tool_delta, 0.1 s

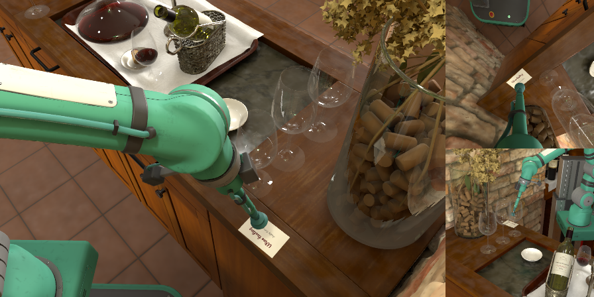R 35 620 295, 30 95 7, -21 0 98, 40. Camera 680, -4 80 60, 100 5 0

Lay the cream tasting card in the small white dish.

R502500507500503500500
